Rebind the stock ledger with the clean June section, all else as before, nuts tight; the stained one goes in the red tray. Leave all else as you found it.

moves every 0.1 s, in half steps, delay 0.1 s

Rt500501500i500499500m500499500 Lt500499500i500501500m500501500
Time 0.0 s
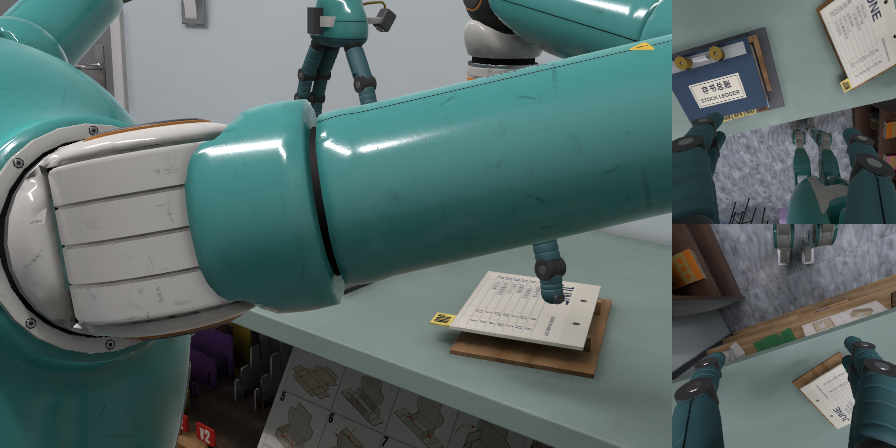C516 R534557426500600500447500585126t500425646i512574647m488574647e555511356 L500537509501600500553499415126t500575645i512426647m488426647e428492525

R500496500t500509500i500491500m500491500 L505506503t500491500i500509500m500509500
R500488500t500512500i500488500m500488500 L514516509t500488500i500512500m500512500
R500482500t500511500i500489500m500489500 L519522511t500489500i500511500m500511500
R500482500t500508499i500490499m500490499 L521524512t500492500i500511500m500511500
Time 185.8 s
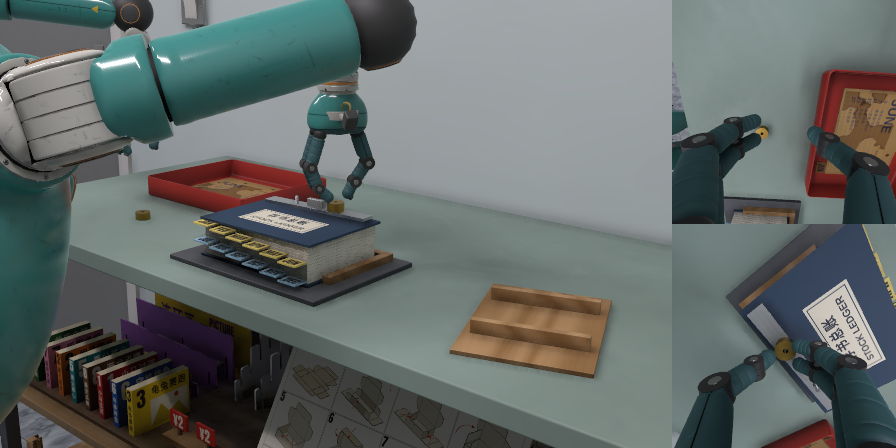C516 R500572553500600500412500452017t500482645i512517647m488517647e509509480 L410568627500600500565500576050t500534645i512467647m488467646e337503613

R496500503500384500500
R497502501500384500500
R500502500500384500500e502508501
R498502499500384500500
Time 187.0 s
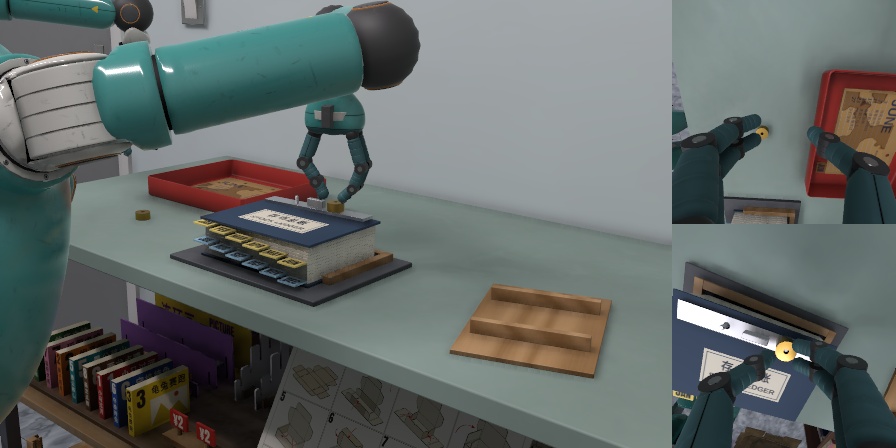C516 R499572553500600501600500492017t500482645i512517647m488517647e510514479 L410568627500600500565500576050t500534645i512467647m488467646e337504613

R501502498500384500500e501502498
R501500498500384500500
R501498498500384500500
R503502499500384500500
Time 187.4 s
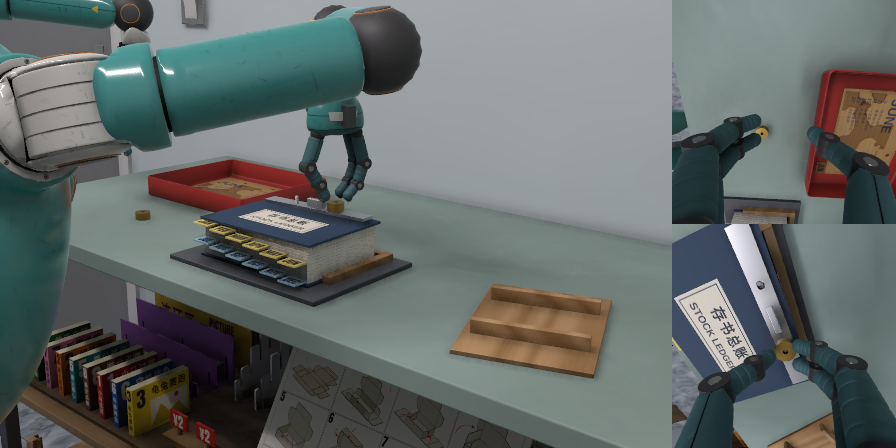C516 R499572553500600501572500569017t500482645i512517647m488517647e510516479 L410568627500600500565500576050t500534645i512467647m488467646e337504613

R502502501500384500500
R500500500498392499500
R500498500498430499500
hold
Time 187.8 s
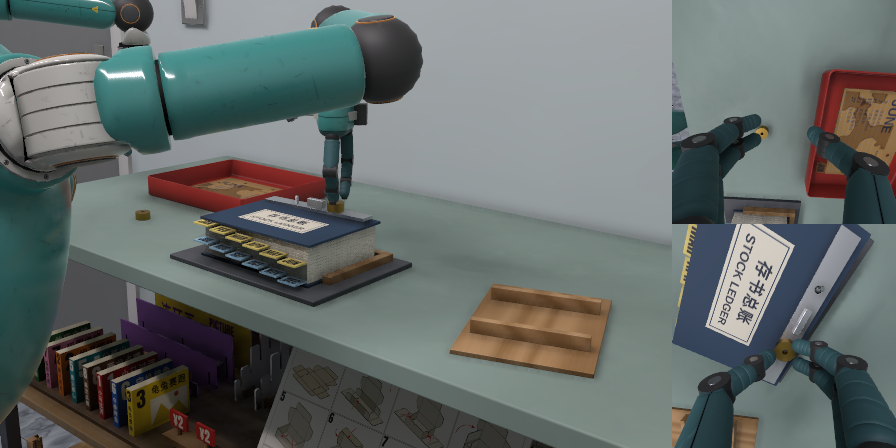C516 R499572553500600500501500600017t500482645i512517647m488517647e511517480 L410568627500600500565500576050t500534645i512467647m488467646e337504613

hold
hold
R501512498t500502500i500499500m500498500e500498500
R500520500500508500500t500506498i500495499m500495499
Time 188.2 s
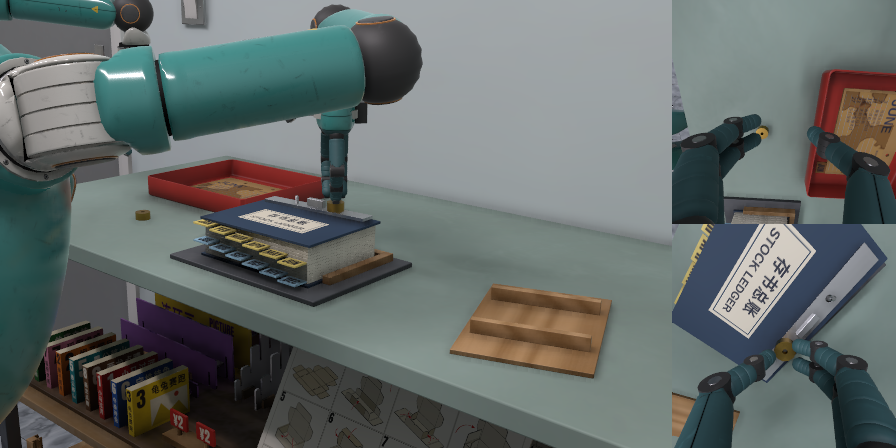C516 R499572553500600500496500600017t500482645i512517647m488517647e511517479 L410568627500600500565500576050t500534645i512467647m488467646e337504613

R500516500502546501500t500502499i500498499m500498499
R500508500500590500500t500505498i500497499m500497499
R498508499499612502500
R497508501500616500500m500496499e498494504
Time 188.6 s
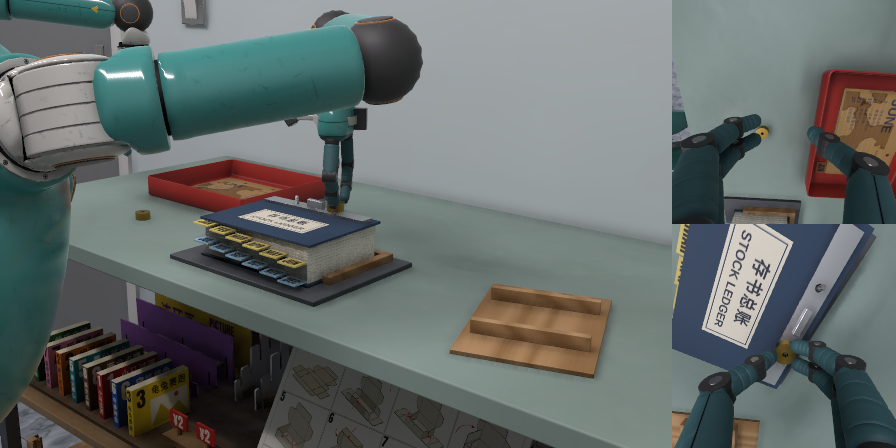C516 R499574553500600500538500592014t500484645i512515646m488515646e511517479 L410568627500600500565500576050t500534645i512467647m488467646e337504613

R499508502500618500500t500504499e498488499
R499506502500618500500
R499508502499618502500
R499508502499618502500
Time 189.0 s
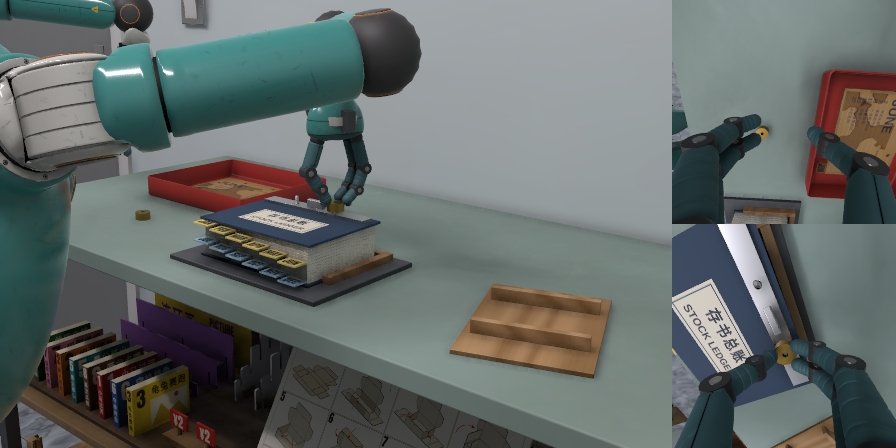C516 R499574553500600500595500532014t500484645i512515646m488515646e510515480 L410569627500600500565500576050t500534645i512467647m488467646e337504613

R499508502500618500500
R499508502500616500500
R499508502500616500500e498494504
R501508503500618500500e497488501
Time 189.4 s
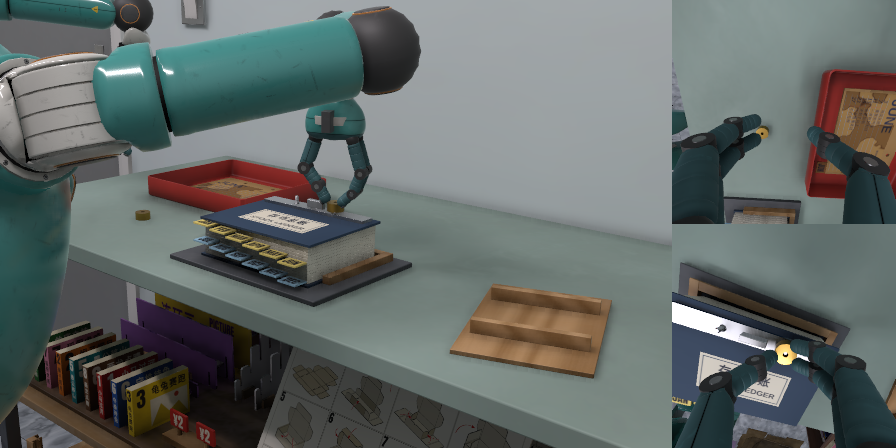C516 R499574554500600500587500450014t500485644i512515646m488516646e510514480 L410568627500600500565500576050t500534645i512467647m488467646e337504613

R501508503500618500500
R502506501500618500500
R502508501500618500500
R502508501500618500500
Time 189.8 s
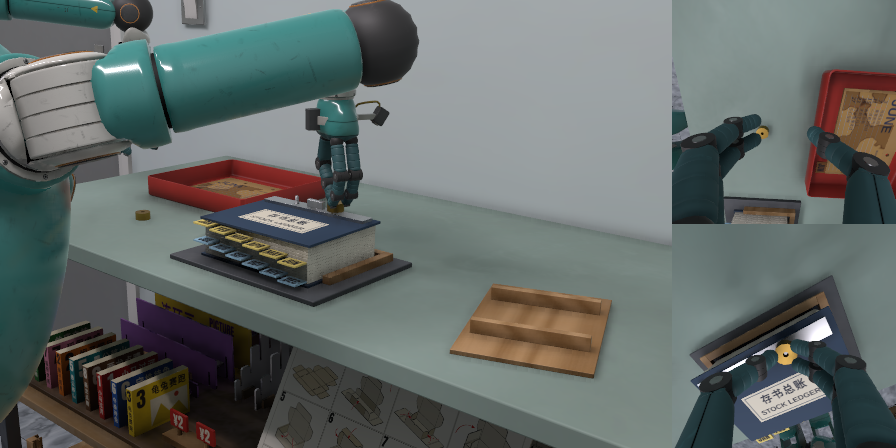C516 R500574554500600500519500402013t500485644i512515646m488516646e510512480 L410568627500600500565500576050t500534645i512467647m488467646e337504613

R502506501500618500500
R502508501500616500500e497490501
R500508500500616500500e497488501
R500508500500618500500e498492499
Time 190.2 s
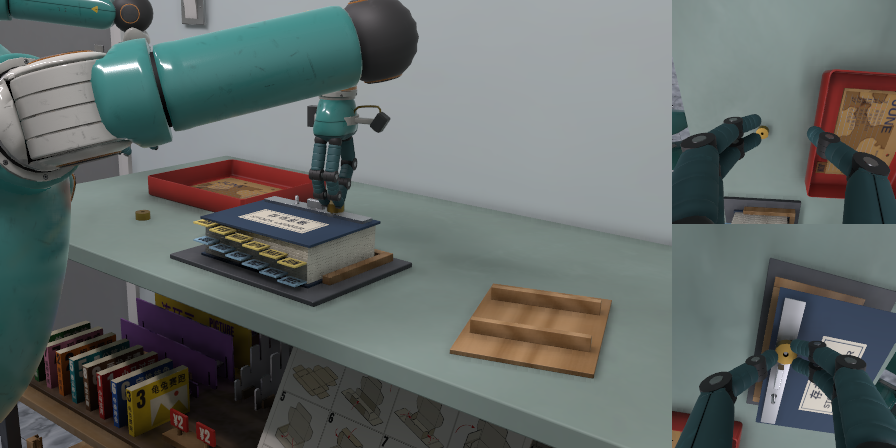C516 R500574554500600500439500421013t500485644i512515646m488516646e509510480 L410568627500600500565500576050t500534645i512467647m488467646e337503613

R501508498500618500500e499494497
R501506498500618500500e498492499
R501508498500618500500
R501508498500618500500
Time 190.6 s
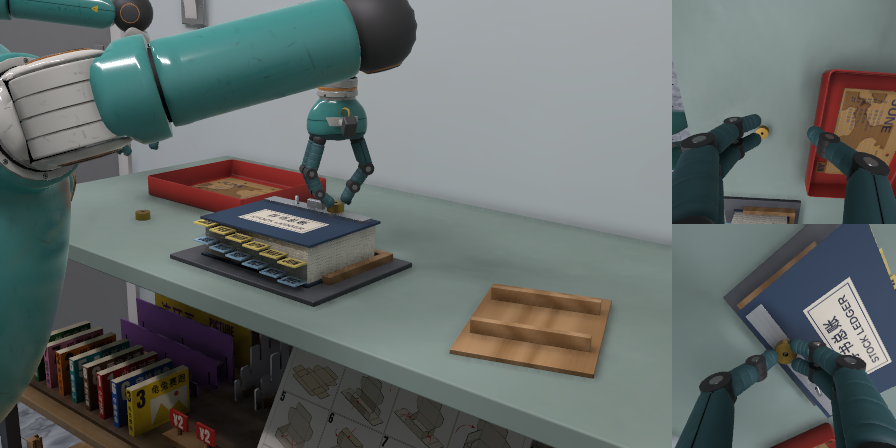C516 R500574553500600500400500494013t500485644i512515646m488515646e509509480 L410568627500600500565500576050t500534645i512467647m488467646e337503613

R501506498500618500500
R498508499500618500500e496488503
R498508499500618500500e496486498
R498506499500610500500e497492501
